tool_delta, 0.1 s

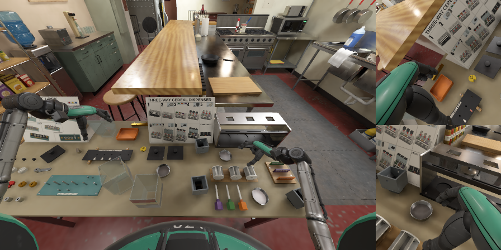R 298 572 346, -48 87 1, -12 -8 99, 81, tips 15 -1 125, 24 95 126, 7 95 125, -10 40 66, -22 39 60. L -387 392 370, -1 100 1, -43 0 -90, 96, tips 15 12 123, 21 -106 124, 4 -106 125, -13 -107 122, -28 -104 102. Base. Head 0 45. Camera 1484, 0 71 70, 100 0 0

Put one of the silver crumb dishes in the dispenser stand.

R518536536497519503501i500500500m500500500r500500500l500500500 L500500500 B500500500 E500500
